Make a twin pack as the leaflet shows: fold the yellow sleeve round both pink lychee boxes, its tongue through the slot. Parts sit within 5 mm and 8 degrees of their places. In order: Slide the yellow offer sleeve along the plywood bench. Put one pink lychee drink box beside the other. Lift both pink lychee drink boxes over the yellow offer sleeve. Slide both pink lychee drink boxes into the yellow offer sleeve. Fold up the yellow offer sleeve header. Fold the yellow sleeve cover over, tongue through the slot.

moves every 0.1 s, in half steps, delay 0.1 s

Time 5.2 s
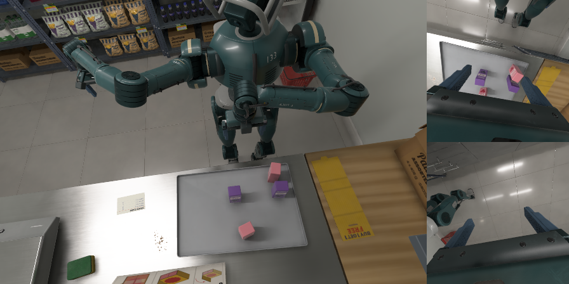C563 R369680397500600500400500490110e426623349 L504680339500600500599500510110e578642345

hold
hold
hold
hold
hold
R498496502502502502500
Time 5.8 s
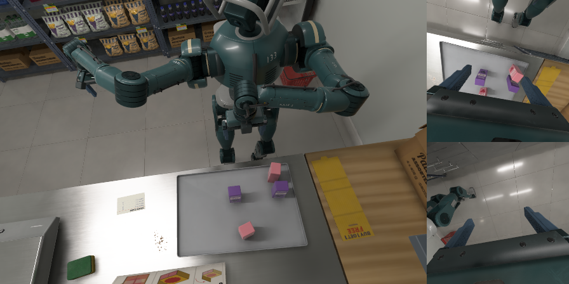C563 R369680397500600500400500490110e426623349 L504680339500600500599500510110e578642345

R494494504504504504500
R492490506506504506500e498518490
R492486508506504508500e496524488
R490484510508506510500e501524486
R486480509512508512500e501526486
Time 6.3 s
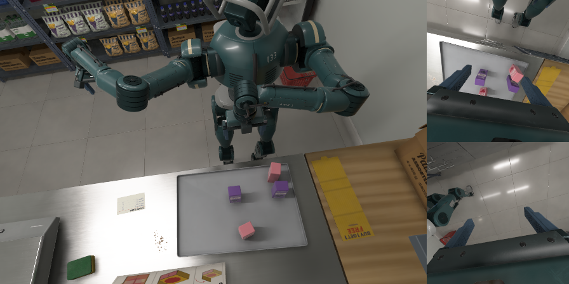C563 R367677399496600504400496493110e426626347 L504680339500600500599500510110e578642345

R484476507511508514500e501532484
R484472507513508517500e499538484
R482466507515510519500e499544482
R482462505515508521500e499548482
R480458501517508523500e499552484
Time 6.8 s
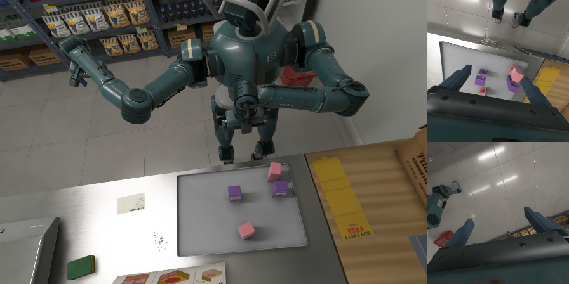C563 R363670401482597517402482500110e426635342 L504679339500600500599500510110e578642345

R480452495519506525500e501558484
R482448489519504527500e499566486
R483446483521502529500e500568488
R483446475523500531500e500570492
R485444463523498531500e498574496
